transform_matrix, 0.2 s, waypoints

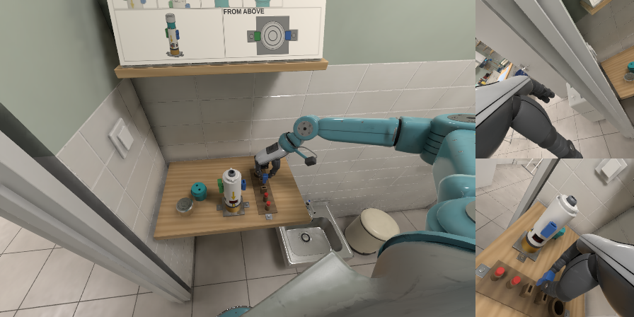R 435 -313 116, -1 -1 -100, 51 86 -2, 5, tips 15 30 124, 16 58 126, 7 44 64. L 284 293 508, 0 0 -100, -100 0 0, 96, tips 15 12 123, 21 -106 124, 4 -106 125. Base. Head -28 45. Camera 126 -38 604, 62 -33 -71, -47 -88 0
right matrix: -0.859 0.513 -0.011 0.435 0.513 0.859 -0.013 -0.313 0.003 -0.017 -1.000 0.116; gripper: 0.005; thumb: 0.015 0.030 0.124; index: 0.016 0.058 0.126; middle: 0.007 0.044 0.064
left matrix: 0.000 -1.000 0.000 0.284 -1.000 0.000 0.001 0.293 -0.001 0.000 -1.000 0.508; gripper: 0.096; thumb: 0.015 0.012 0.123; index: 0.021 -0.106 0.124; middle: 0.004 -0.106 0.125
base: 0.000 0.000 0.000
head: -0.494 0.790

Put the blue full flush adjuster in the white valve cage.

right matrix: -0.762 0.647 -0.008 0.435 0.647 0.762 -0.004 -0.303 0.004 -0.008 -1.000 0.134; gripper: 0.000; thumb: 0.017 0.046 0.120; index: 0.019 0.039 0.119; middle: 0.007 0.045 0.063
head: -0.493 0.788
